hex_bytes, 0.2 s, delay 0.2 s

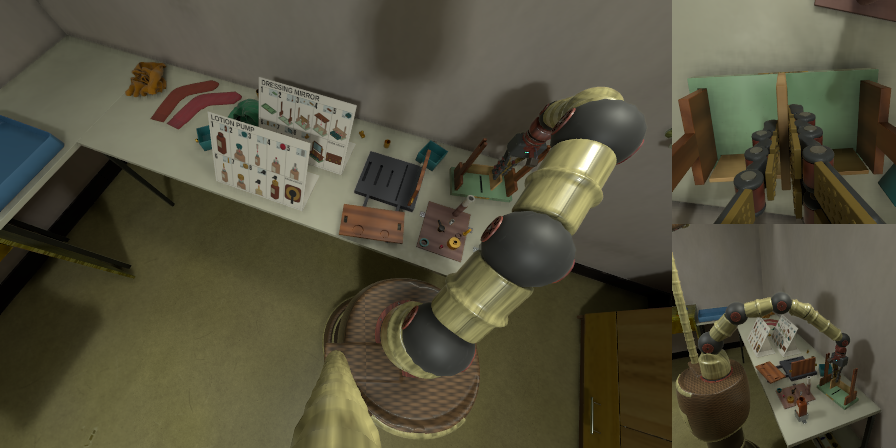R 622 841 567, -3 100 -2, -99 -3 15, 6. Base. Head 2 67. Camera 986, 0 92 39, 100 0 0

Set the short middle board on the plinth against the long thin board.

7D77FA847800800800FFF800800800800800
